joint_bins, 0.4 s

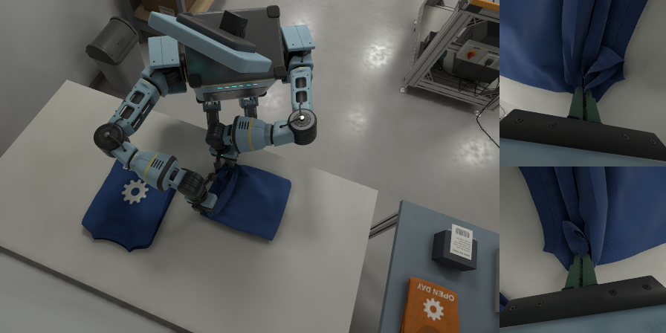R joints 115 42 -93 100 -97 70 -91, 555 -167 36, 16 19 -97, 48 84 25, 4. L joints 124 -5 -103 102 -92 91 76, 369 -56 38, 12 22 -97, -50 -83 -26, 3. Torso joints 365. Base. Camera 904 -107 1159, -41 10 -91, 16 99 4

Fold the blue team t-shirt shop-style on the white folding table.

128 116 129 112 130 129 123 2 129 137 127 127 126 127 118 2 128 114 118 128
